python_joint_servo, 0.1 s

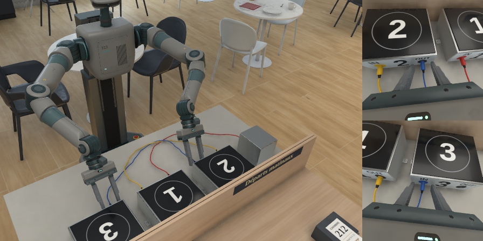R joints 91 41 -107 63 -99 44 30, 884 -414 54, 57 0 -82, -1 -100 -1, 56. L joints 90 11 -105 63 -112 51 67, 883 27 51, 57 -12 -81, 0 -99 15, 56. Torso joints 683. Base. Camera 1684 -680 1128, -63 47 -62, 58 81 3
right.servo_j([1.589, 0.721, -1.860, 1.100, -1.725, 0.770, 0.522])
right.gripper.move(0.056)
left.servo_j([1.571, 0.198, -1.838, 1.098, -1.948, 0.881, 1.165])
left.gripper.move(0.056)
torso.move(0.683)
base.move(0.000, 0.000, 0.000)

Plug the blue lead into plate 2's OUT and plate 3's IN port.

right.servo_j([1.622, 0.752, -1.865, 1.166, -1.745, 0.795, 0.559])
left.servo_j([1.598, 0.224, -1.836, 1.166, -1.956, 0.908, 1.201])
